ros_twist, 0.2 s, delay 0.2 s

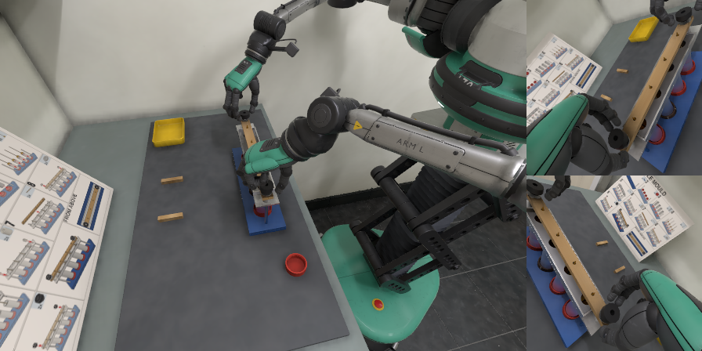R 535 -229 162, -1 0 -100, 88 47 0, 36, tips 15 21 124, 24 73 125, 7 73 125, -10 40 63, -21 39 58. L 538 51 162, 0 0 -100, -84 54 0, 37, tips 14 -20 125, 24 -72 125, 6 -72 125, -10 -41 61, -22 -39 56. Base. Camera 619 401 551, -15 -69 -71, -98 21 0

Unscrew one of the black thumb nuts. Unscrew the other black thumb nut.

right_twist: {linear: {x: 0.002, y: 0.001, z: 0.000}, angular: {x: -0.02, y: -0.01, z: -1.61}}
right_gripper: {position: 0.036}
right_thumb: {thumb_x: 0.000, thumb_y: 0.000, thumb_z: 0.000}
right_index: {index_x: 0.000, index_y: 0.000, index_z: 0.000}
right_middle: {middle_x: 0.000, middle_y: 0.000, middle_z: 0.000}
right_ring: {ring_x: 0.000, ring_y: 0.000, ring_z: 0.000}
right_little: {little_x: 0.000, little_y: 0.000, little_z: 0.000}
left_twist: {linear: {x: 0.002, y: 0.000, z: 0.002}, angular: {x: 0.02, y: -0.02, z: -1.63}}
left_gripper: {position: 0.036}
left_thumb: {thumb_x: 0.000, thumb_y: 0.000, thumb_z: 0.000}
left_index: {index_x: 0.000, index_y: 0.000, index_z: 0.000}
left_middle: {middle_x: 0.000, middle_y: 0.000, middle_z: 0.000}
left_ring: {ring_x: 0.001, ring_y: -0.002, ring_z: 0.006}
left_little: {little_x: 0.000, little_y: 0.000, little_z: 0.000}
cmd_vel: {linear: {x: 0.000, y: 0.000}, angular: {z: 0.00}}
